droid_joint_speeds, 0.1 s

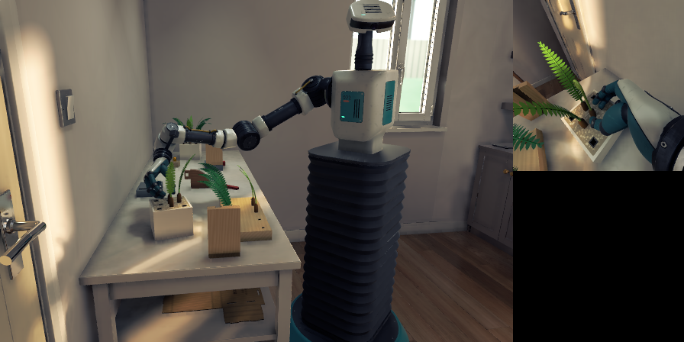R joints 46 36 52 74 -75 -5, 610 -399 895, 1 70 -71, 100 -4 -2, 25, tips 15 27 124, 24 67 125, 6 67 125, -10 40 66, -22 39 60. Torso joints 330. Base. Camera 1288 532 1269, -75 -61 -26, -63 78 1

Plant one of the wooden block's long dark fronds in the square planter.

[-0.02, 0.15, 0.31, -0.20, -0.03, 0.45, 0.74, 0.000, 0.000, 0.000, 0.000, 0.000, 0.000, 0.000, 0.000, 0.000, 0.000, 0.000, 0.000, 0.000, 0.000, 0.000, 0.000, 0.000, 0.000, 0.00]
